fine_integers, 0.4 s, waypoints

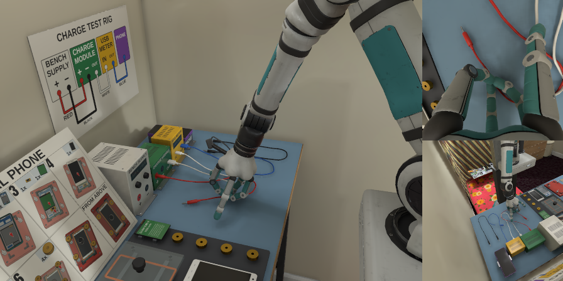R 515 -226 21, 31 13 -94, -87 -36 -34, 0, tips 0 -6 134, 95 -31 143, 6 4 136, -6 3 136, -89 -29 145. Base. Camera 272 520 647, 30 -81 -50, -94 -33 -4
51457,-22609,2139,-23616,15830,-2782,0,0,-589,13447,9499,-3068,14320,560,380,13551,-595,307,13592,-8947,-2932,14510,0,0,0

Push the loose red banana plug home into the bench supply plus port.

51488,-22598,1291,-23614,15825,-2784,41,0,-740,12947,10497,-3422,13621,459,629,13101,-395,555,13092,-9897,-3232,13960,20,6,4
